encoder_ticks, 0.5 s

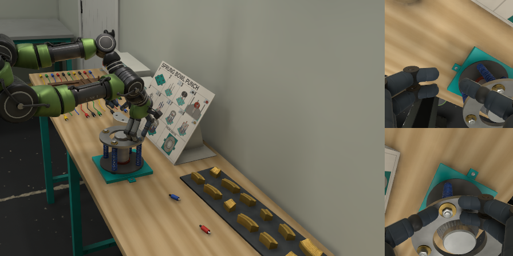R joints -13 18 75 15 -56 156, 627 -73 133, 0 0 -100, -84 -54 0, 24, tips 0 -21 130, 12 20 131, -12 20 131. L joints -4 20 78 35 -79 116, 618 120 164, 0 0 -100, 40 -92 0, 24, tips 0 21 129, 12 -20 131, -12 -19 130. Torso joints 838. Base. Camera 148 -1189 783, 47 77 -44, 87 -48 9
1902,2254,2904,2216,1412,3826,24,0,-21,130,12,20,131,-12,20,131,2001,2275,2932,2450,1152,3373,24,0,21,129,12,-20,131,-12,-19,130,838,0,0,2048

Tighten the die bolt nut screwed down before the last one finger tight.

1936,2301,2834,2421,1276,3431,25,0,-22,129,12,20,131,-12,20,131,2001,2275,2932,2450,1153,3373,24,0,21,129,12,-20,130,-12,-20,130,838,0,0,2048
